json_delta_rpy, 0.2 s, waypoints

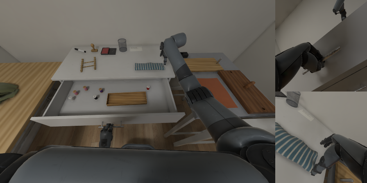R 774 -187 942, 1 0 -100, 100 7 1, 92, tips 17 -8 123, 29 101 125, 6 101 125, -13 40 67. L 283 188 745, 82 5 -58, -57 -5 -82, 0, tips 16 -42 122, 24 -51 123, 6 -48 122, -14 -43 57. Base. Head 2 55. Camera 123 3 1399, 57 2 -82, 3 -100 0

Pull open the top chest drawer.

{"right": {"position": {"x": 0.8, "y": -0.2, "z": 0.3}, "thumb": {"thumb_x": 0.1, "thumb_y": 0.0, "thumb_z": 0.0}, "index": {"index_x": 0.3, "index_y": -0.1, "index_z": 0.1}, "middle": {"middle_x": 0.0, "middle_y": -0.4, "middle_z": -0.2}, "ring": {"ring_x": -0.1, "ring_y": 0.2, "ring_z": -0.1}}, "left": {"position": {"x": -6.0, "y": -0.2, "z": 12.0}, "rotation": {"roll": -0.1, "pitch": -0.2, "yaw": -0.1}, "thumb": {"thumb_x": 0.2, "thumb_y": 2.3, "thumb_z": -0.8}, "index": {"index_x": 0.0, "index_y": -2.2, "index_z": 0.0}, "middle": {"middle_x": 0.0, "middle_y": -2.3, "middle_z": -0.1}, "ring": {"ring_x": 0.1, "ring_y": 0.4, "ring_z": 0.0}}, "base": {"forward": -0.2, "left": 0.0, "turn_left": 0.0}, "head": {"pan": -0.2, "tilt": -0.1}}
